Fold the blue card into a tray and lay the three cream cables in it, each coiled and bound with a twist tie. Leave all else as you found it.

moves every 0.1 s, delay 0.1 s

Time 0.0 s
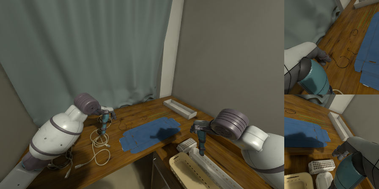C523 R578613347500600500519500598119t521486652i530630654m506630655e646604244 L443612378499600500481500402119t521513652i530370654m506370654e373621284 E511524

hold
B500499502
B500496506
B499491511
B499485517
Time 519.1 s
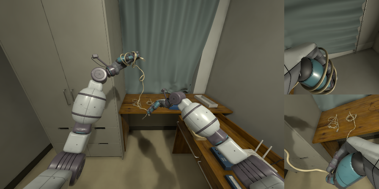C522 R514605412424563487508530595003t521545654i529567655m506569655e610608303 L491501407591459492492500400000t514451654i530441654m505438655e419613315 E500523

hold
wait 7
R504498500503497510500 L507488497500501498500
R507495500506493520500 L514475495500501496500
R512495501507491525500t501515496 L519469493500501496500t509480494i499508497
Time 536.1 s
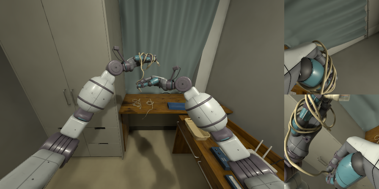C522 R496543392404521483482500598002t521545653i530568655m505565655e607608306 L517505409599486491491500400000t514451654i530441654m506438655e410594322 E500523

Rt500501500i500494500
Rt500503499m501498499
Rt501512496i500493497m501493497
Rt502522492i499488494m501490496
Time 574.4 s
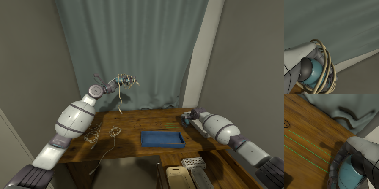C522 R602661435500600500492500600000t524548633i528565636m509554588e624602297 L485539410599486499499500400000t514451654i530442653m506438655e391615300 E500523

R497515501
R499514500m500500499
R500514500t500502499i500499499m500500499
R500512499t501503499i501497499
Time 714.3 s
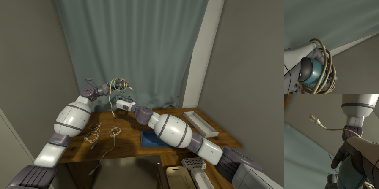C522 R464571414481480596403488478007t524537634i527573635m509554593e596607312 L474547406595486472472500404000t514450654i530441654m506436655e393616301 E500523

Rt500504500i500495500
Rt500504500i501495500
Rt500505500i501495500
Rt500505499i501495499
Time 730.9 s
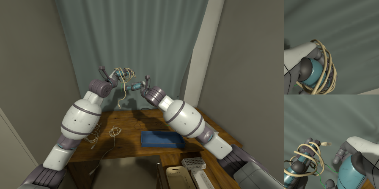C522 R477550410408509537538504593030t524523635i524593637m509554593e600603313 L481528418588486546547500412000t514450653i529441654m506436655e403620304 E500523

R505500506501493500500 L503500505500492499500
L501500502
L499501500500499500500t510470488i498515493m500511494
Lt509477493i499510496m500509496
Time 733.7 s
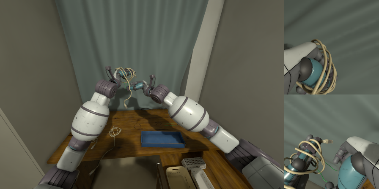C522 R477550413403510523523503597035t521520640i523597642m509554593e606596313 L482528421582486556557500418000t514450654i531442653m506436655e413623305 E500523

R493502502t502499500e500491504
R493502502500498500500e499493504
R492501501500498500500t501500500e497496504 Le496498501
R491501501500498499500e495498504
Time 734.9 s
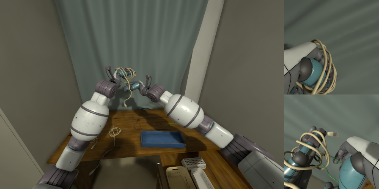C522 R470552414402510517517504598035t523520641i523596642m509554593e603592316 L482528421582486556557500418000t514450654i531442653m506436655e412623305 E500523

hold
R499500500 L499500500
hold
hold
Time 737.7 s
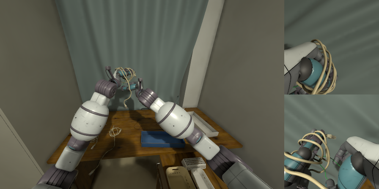C522 R470551415410507543543499590028t523525637i524592639m509554592e589608314 L482528421582486556557500418000t514450654i531442653m506436655e412623305 E500523

hold
hold
hold
Rt498498504i499503505
hold
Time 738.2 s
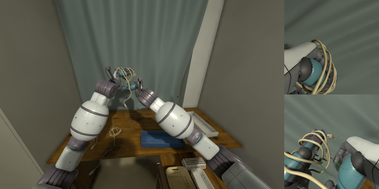C522 R470551415410507543543499590032t524522637i524594638m509554593e589608314 L482528421582486556557500418000t514450654i531442653m506436655e412623305 E500523

hold
Rt500499502
Rt500499501
R499500501t501499501
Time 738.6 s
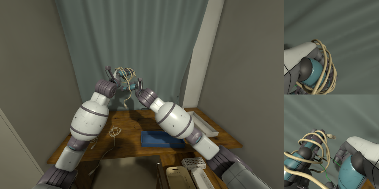C522 R470551415410507543543499590035t522520641i523597643m509554593e589608315 L482528421582486556557500418000t514450654i531442653m506436655e412623305 E500523

R497500502
R494500503
R493500503
R492501504
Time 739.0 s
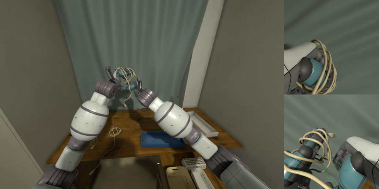C522 R468551416410507543543499590036t523519642i523597643m509554593e587608315 L482528421582486556557500418000t514450654i531442653m506436655e412623305 E500523

R493501503t501503494i501497495
Rt501505492i501496492
Ri501496493
R501500500500499500500t500504496i501496496
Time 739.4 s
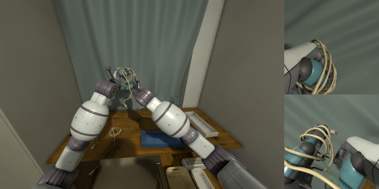C522 R466551417410507543543499590032t524522637i524594639m509554593e585608316 L482528421582486556557500418000t514450654i531442653m506436655e412623305 E500523

R500500500t500502500i500501500
Rt500501502i500498500m500500499
Rt500498500m500500501
Rt500501499m500500501
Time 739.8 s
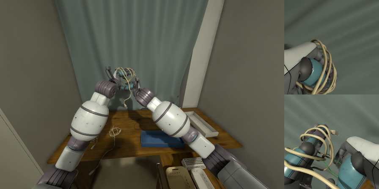C522 R466551417410507543543499590027t524525635i524592636m509554592e585608316 L482528421582486556557500418000t514450654i531442653m506436655e412623305 E500523

R501500500500497500500t501503497i501497498m500500499
R502500500500494500500t500500499i500499499m500500499
R503499500499492500500t500501500i500499500
R502500499499492499500i500501501m500500501
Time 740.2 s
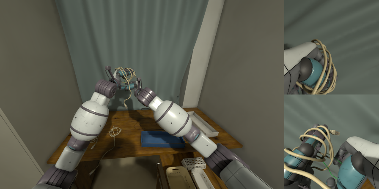C522 R466551416408508538538499593025t524526633i525589634m509554592e587606316 L482528421582486556557500418000t514450654i531442653m506436655e412623305 E500523

R502500499499492499500
R502501499499491499500
R503499499499491499500e520478503
R502499499499491499500
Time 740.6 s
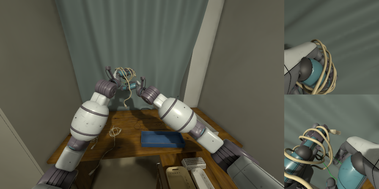C522 R467551416404509526526500597024t524527633i525590635m509554593e594601317 L482528421582486556557500418000t514450654i531442653m506436655e412623305 E500523

R502500499499492499500
R502500499499492499500
R502499499499491499500
R502500499499491499500e517469503
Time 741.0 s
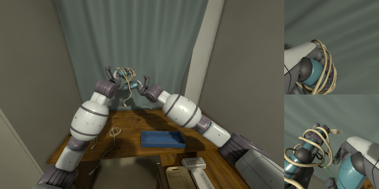C522 R467551415402510514515501599024t524527633i525590635m509554593e601592317 L482528421582486556557500418000t514450654i531442653m506436655e412623305 E500523

R503499500499494500500t500496500i499503500
Rt497493506i498506506
R501501500500499499500t498490511i497508510 L500500500
Rt496494510i498504508
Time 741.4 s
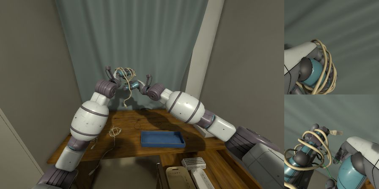C522 R468551414401510507508502600029t523524635i524593637m509554593e605584318 L482528421582486556557500418000t514450654i531442653m506436655e412623305 E500523

Rt498498505i499503506
R499500500t499500501
Rt500500501i500502501
Rt502499501
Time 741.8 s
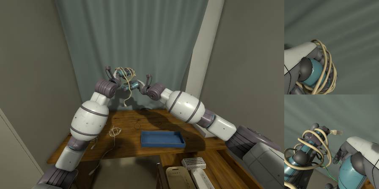C522 R468551414401511507507502600038t520518644i522599647m509554593e606583318 L482528421582486556557500418000t514450654i531442653m506436655e412623305 E500523

hold
hold
hold
hold
hold
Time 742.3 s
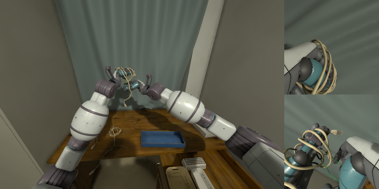C522 R468551414401511507507502600039t522517645i522600646m509554593e606583318 L482528421582486556557500418000t514450654i531442653m506436655e412623305 E500523

hold
R502500499
R504500499
R506499500
R506499500
R505499500
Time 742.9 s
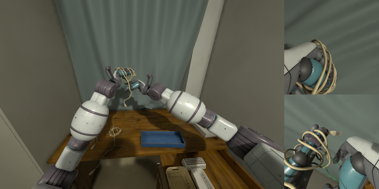C522 R469551414401511507507502600039t522517645i522600646m509554593e607583318 L482528421582486556557500418000t514450654i531442653m506436655e412623305 E500523

hold
hold
hold
R501500501t501503494i501496494
R502500501t502504491i502495492
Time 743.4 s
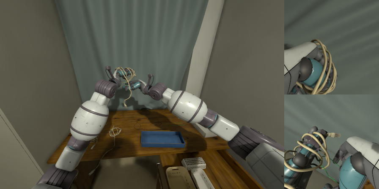C522 R470551414401511507507502600039t522517645i522599646m509554593e608582317 L482528421582486556557500418000t514450654i531442653m506436655e412623305 E500523

R502500501t502504492i502495492
Rt501504493i501496494
Rt501504496i501495497
Rt500504497
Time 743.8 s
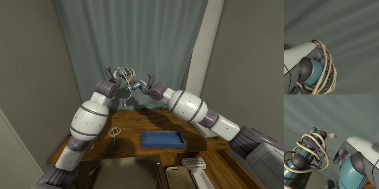C522 R471551414401511507507502600030t524523635i524592636m509554593e608582317 L482528421582486556557500418000t514450654i531442653m506436655e412623305 E500523

Ri500496499
Rt500502500i501495500
Rt500502500i500495500
Rt500505500i500495500
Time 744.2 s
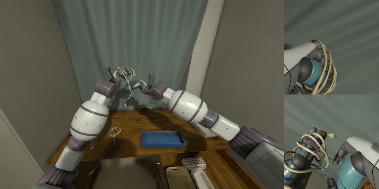C522 R471551414401511507507502600024t524527633i525587635m509554593e608582317 L482528421582486556557500418000t514450654i531442653m506436655e412623305 E500523

Ri500495500
Rt500504500i500495500
Rt500503500i500495500
Rt500503500i501495500
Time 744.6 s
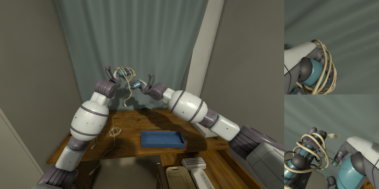C522 R471551414401511507507502600016t524531633i526581635m509554593e608582317 L482528421582486556557500418000t514450654i531442653m506436655e412623305 E500523

Rt500503500i501495500
Rt500503500i501495500
Rt500504500i500495500
Rt500504500i500495500
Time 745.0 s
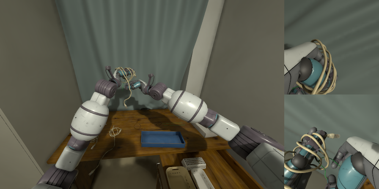C522 R471551414401511507507502600009t524535633i527575635m509554593e608582317 L482528421582486556557500418000t514450654i531442653m506436655e412623305 E500523

Rt500504500i500495500
Rt500504500i501495500
Rt500504500i501495500
Rt500505500i501495500
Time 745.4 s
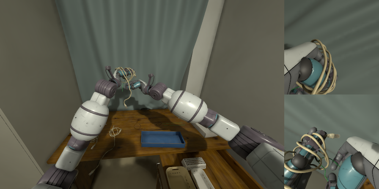C522 R471551414401511507507502600001t524540633i527569636m509554593e608582317 L482528421582486556557500418000t514450654i531442653m506436655e412623305 E500523

Rt500505500i500497500
Rt500505500
Rt500505500
Rt500505500
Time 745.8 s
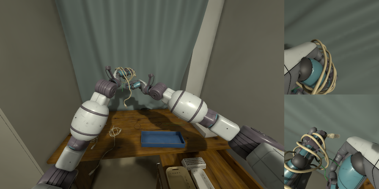C522 R471551414401511507507502600000t524545634i528565636m509554593e608582317 L482528421582486556557500418000t514450654i531442653m506436655e412623305 E500523

Rt500505500
Rt500501499i500498499
Rt500501498m500500498
Rt500496499i500503499m500500499
Rt500488501i498514500
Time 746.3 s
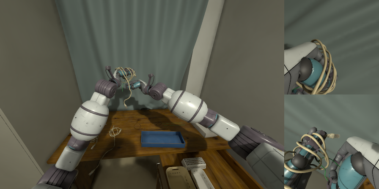C522 R471551414401511507507502600000t524548633i528565636m509554592e608582317 L482528421582486556557500418000t514450654i531442653m506436655e412623305 E500523

Rt500484500i497520500m500500501
Rt500485500i498517500
hold
hold
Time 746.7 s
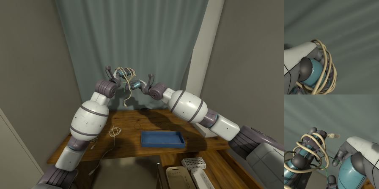C522 R471551414401511507507502600017t524532633i525585635m509554593e608582317 L482528421582486556557500418000t514450654i531442653m506436655e412623305 E500523

hold
hold
hold
hold
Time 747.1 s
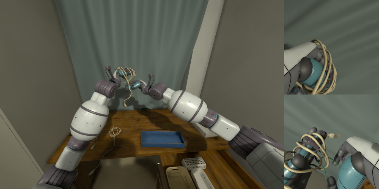C522 R471551414401511507507502600020t524530633i525586635m509554593e608582317 L482528421582486556557500418000t514450654i531442653m506436655e412623305 E500523

hold
R500500501
R501500502 L500500499500501500500
R501500503500499500500
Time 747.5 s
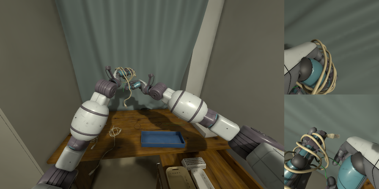C522 R471551415401511507507502600020t524530633i525586635m509554593e608582317 L482528421582486556557500418000t514450654i531442653m506436655e412623305 E500523

R501499503 L500500500500502500500
R501499504 L501500500500502500500
R501500505500499500500 L500500499500503500500
R501501506501499500500 L500500499500503500500
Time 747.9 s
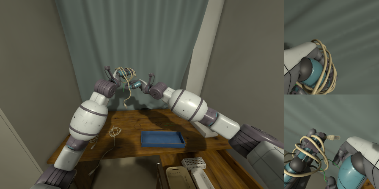C522 R471551416401511506506502600020t524530633i525586635m509554593e608580318 L482528420583486554554500416000t514450654i531442653m506436655e410622305 E500523

R501500506501499499500 L500499499500504500500
R500500506500498499500e502486503 L500500499500504500500
R501499505500498500500e502484503 L500499498500505500500
R500501504500498500500 L501500498500506501500
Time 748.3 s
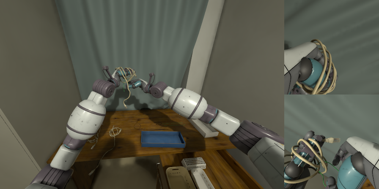C522 R471550418401512503504501600020t524530633i525586635m509554593e608576319 L482528420586485549550500413000t514450654i531442653m506436655e407621305 E500523

R499500503500497500500 L501499498500507501500
R499500502500497499500 L500500498500508500500
R499500501500497499500 L499500498500509500500t509481494
R498501500500497499500 L499500497500509500500t509478493i498510496m501508496
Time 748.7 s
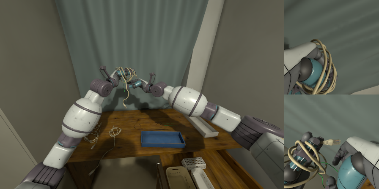C522 R471551419401512500500501600020t524530633i525586635m509554593e609571320 L483528419591486540540500408000t514450654i531442653m506436655e400617304 E500523

R497500500499496500500 L499500496500510500500t509475491i498511495m501509495
R497500499499496500500e497497502 L500500497499510500500t509477492
R497500499499496500500e496500502 L500500497500510500500t509475491
R498500499500496500500e495505502 L500499497500510501500t510473490i498514494m500511495
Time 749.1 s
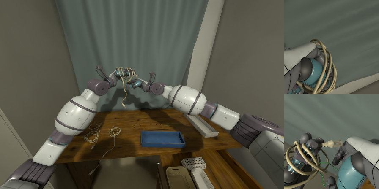C522 R470551419401513494494502600020t524530633i525586635m509554593e608569321 L483528417595486527527500404000t514450653i530441654m506436655e391611303 E500523

R498501498499496500500 L499500497500511501500t510470488i498516493m500512494
R497500498499496499500 L500500497500511500500t511467487i499518492e482481500
R497500499499495499500 L500500497500510500500
R497501499500495500500 L500500497500510501500t511469488i498516493
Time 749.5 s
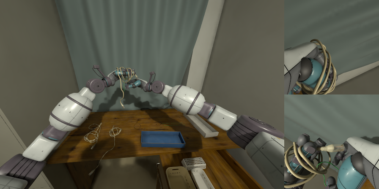C522 R469551418401513489489503599020t524530633i525586635m509554593e606571321 L483528415598486514514500401000t513451653i530442654m504437655e383604303 E500523

R497502499500496500500 L500499498500510500500t510472490i498514494m502510495
R497500499499496500500 L501500498500510500500t509479493i498509496m502507496
R498500498499496500500 L502500497500511500500t508482495i497505498m502506497
R498501498499496500500 L501500497500510500500
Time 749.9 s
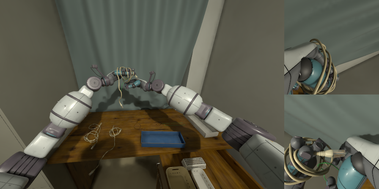C522 R468551417403513481482504598020t524530633i525586635m509554593e603575322 L483528413599486498498500400000t514450653i532443653m505437655e384602304 E500523

R498499499500497500500 L500500498500506500500
L500500499
R500500499
hold
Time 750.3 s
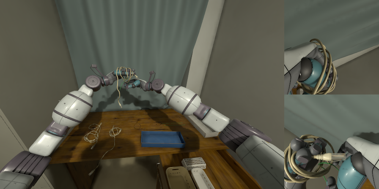C522 R467551417403513478478504598020t524530633i525586635m509554593e600577322 L484528412599486491491500400000t514450654i531442653m505436655e387603306 E500523

hold
hold
hold
hold
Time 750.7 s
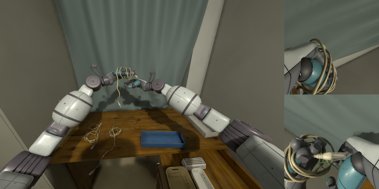C522 R467551416403513478479504598020t524530633i525586635m509554593e600577322 L484528412599486491491500400000t514450654i531442653m505436655e387603306 E500523

hold
hold
hold
hold
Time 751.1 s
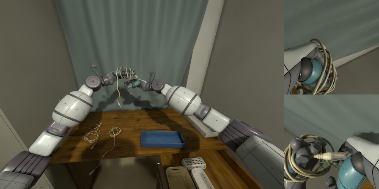C522 R467551417403513478479504598020t524530633i525586635m509554593e601578322 L484528412599486491491500400000t514450654i531442653m505436655e387603306 E500523

hold
hold
R500501500500500501500
R501506498498499507500
R502513497496498514500
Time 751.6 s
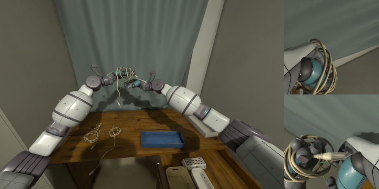C522 R467551417403513478479504598020t524530633i525586635m509554593e600578322 L484528412599486491491500400000t514450654i531442653m505436655e387603306 E500523

R502517496495498517500
R502515496495498518500
R502512495494497518500
R500511495493496518500e475545486
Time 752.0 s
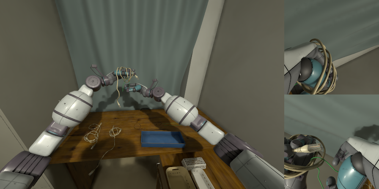C522 R468556415403491476475505597020t524530633i525586635m509554593e595596318 L484528412599486491491500400000t514450654i531442653m505436655e387603306 E500523

R498505495492495517500e474535489
R497499496492494515500e474527492
R496496497492493512500
R495495497493494510500
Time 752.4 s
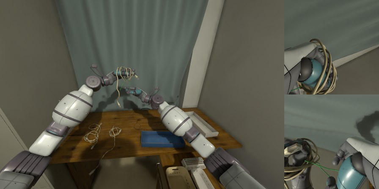C522 R468557413410467471467509594020t524530633i525586635m509554593e586612314 L484528412599486491491500400000t514450654i531442653m505436655e387603306 E500523

R495492497495495507500
R494492497496496504500
R495490498497497502500
R495491498498498502500
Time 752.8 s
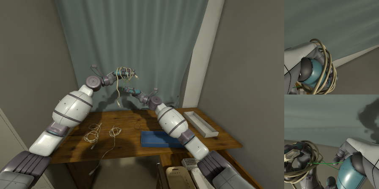C522 R466554412417455468459512590020t524530633i525586635m509554593e580615313 L484528412599486491491500400000t514450654i531442653m505436655e387603306 E500523

R497495499
hold
hold
R500500500
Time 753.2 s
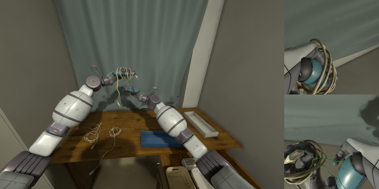C522 R465552411418453467457513589020t524530633i525586635m509554593e579614314 L484528412599486491491500400000t514450654i531442653m505436655e387603306 E500523

hold
hold
hold
hold
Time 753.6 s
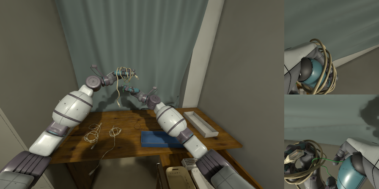C522 R465552411418453467457513589020t524530633i525586635m509554593e578614314 L484528412599486491491500400000t514450654i531442653m505436655e387603306 E500523

hold
hold
hold
hold
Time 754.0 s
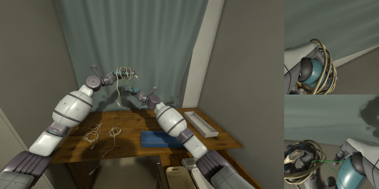C522 R465552411418453467457513589020t524530633i525586635m509554593e578614314 L484528412599486491491500400000t514450654i531442653m505436655e387603306 E500523

hold
hold
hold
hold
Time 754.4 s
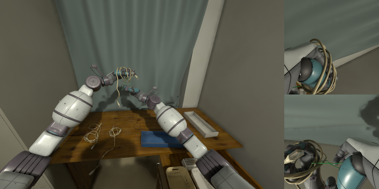C522 R465552411418453467457513589020t524530633i525586635m509554593e578614314 L484528412599486491491500400000t514450654i531442653m505436655e387603306 E500523

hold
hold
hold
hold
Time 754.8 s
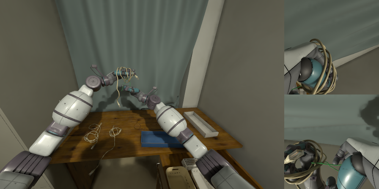C522 R465552411418453467457513589020t524530633i525586635m509554593e578614314 L484528412599486491491500400000t514450654i531442653m505436655e387603306 E500523

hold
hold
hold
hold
